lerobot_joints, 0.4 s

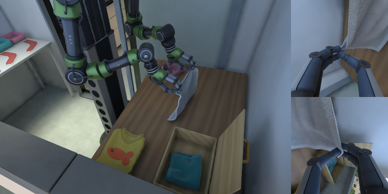R joints -31 -20 129 -10 -91 29, 448 -98 227, 87 -1 -50, 50 0 87, 0, tips 0 -5 141, 12 7 144, -12 8 144. L joints -28 -21 130 -9 -91 26, 449 111 228, 87 0 -50, -50 0 -87, 0, tips 0 3 141, 12 -5 145, -12 -5 145. Torso joints 746. Base. Camera 659 -713 813, -39 61 -69, 87 48 -7
{"right_j1.pos": -30.5, "right_j2.pos": -20.0, "right_j3.pos": 129.0, "right_j4.pos": -10.2, "right_j5.pos": -91.5, "right_j6.pos": 29.0, "right_grip.pos": 0, "right_thumb_x.pos": 0.0, "right_thumb_y.pos": -4.9, "right_thumb_z.pos": 140.8, "right_index_x.pos": 11.5, "right_index_y.pos": 7.5, "right_index_z.pos": 144.0, "right_middle_x.pos": -11.5, "right_middle_y.pos": 7.8, "right_middle_z.pos": 144.4, "left_j1.pos": -27.7, "left_j2.pos": -21.1, "left_j3.pos": 129.8, "left_j4.pos": -9.3, "left_j5.pos": -90.7, "left_j6.pos": 26.0, "left_grip.pos": 0, "left_thumb_x.pos": 0.0, "left_thumb_y.pos": 2.9, "left_thumb_z.pos": 141.2, "left_index_x.pos": 11.5, "left_index_y.pos": -5.1, "left_index_z.pos": 144.6, "left_middle_x.pos": -11.5, "left_middle_y.pos": -5.4, "left_middle_z.pos": 145.1, "t1.pos": 745.6, "forward.pos": 0.0, "left.pos": 0.0, "turn_left.pos": 0.0}

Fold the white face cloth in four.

{"right_j1.pos": -26.8, "right_j2.pos": -15.5, "right_j3.pos": 123.0, "right_j4.pos": -8.8, "right_j5.pos": -90.1, "right_j6.pos": 25.7, "right_grip.pos": 0, "right_thumb_x.pos": 0.0, "right_thumb_y.pos": 9.3, "right_thumb_z.pos": 133.0, "right_index_x.pos": 11.5, "right_index_y.pos": -5.5, "right_index_z.pos": 137.8, "right_middle_x.pos": -11.5, "right_middle_y.pos": -5.1, "right_middle_z.pos": 138.8, "left_j1.pos": -23.9, "left_j2.pos": -16.3, "left_j3.pos": 123.9, "left_j4.pos": -7.3, "left_j5.pos": -89.9, "left_j6.pos": 22.7, "left_grip.pos": 0, "left_thumb_x.pos": 0.0, "left_thumb_y.pos": -11.9, "left_thumb_z.pos": 133.0, "left_index_x.pos": 11.5, "left_index_y.pos": 8.8, "left_index_z.pos": 137.5, "left_middle_x.pos": -11.5, "left_middle_y.pos": 9.2, "left_middle_z.pos": 137.6, "t1.pos": 745.6, "forward.pos": -0.1, "left.pos": 0.0, "turn_left.pos": 0.0}
